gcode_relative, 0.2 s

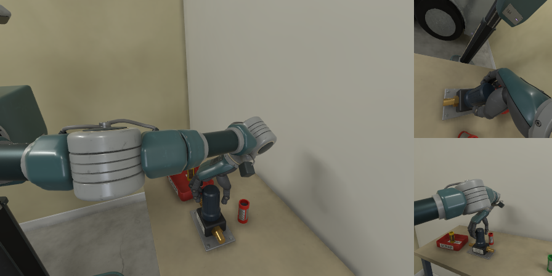R 568 -159 112, -1 0 -100, -91 41 1, 57, tips 15 10 125, 21 82 126, 4 83 125, -13 82 121, -28 84 110. Base. Camera 455 -590 535, 21 86 -46, 97 -24 -1

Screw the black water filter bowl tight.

G91 G1 X1.3 Y0.2 Z0.6 A0.3 B0.0 C22.2 S55.5
M100 (thumb) -0.3 1.2 0.0
M100 (middle) 0.0 -1.2 0.0
